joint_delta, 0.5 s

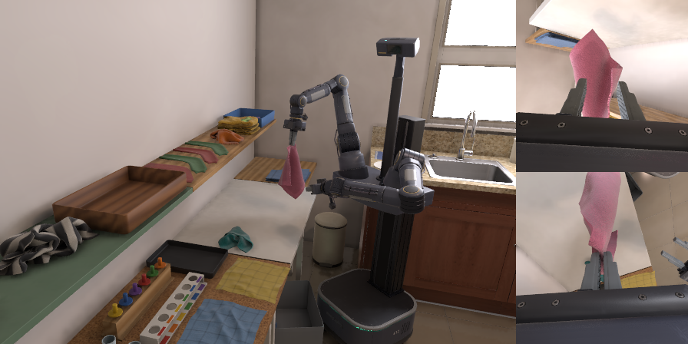R joints -52 -10 -53 110 -25 66 -17, 369 -306 1152, 19 8 -98, -39 92 0, 4. L joints 42 86 67 109 -47 32 -61, 401 -76 979, -11 -92 -38, 99 -11 0, 41. Torso joints 592. Base. Camera 1532 1277 1670, -49 -81 -33, -86 51 1

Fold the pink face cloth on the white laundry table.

R500500500500500500499496 B500500500
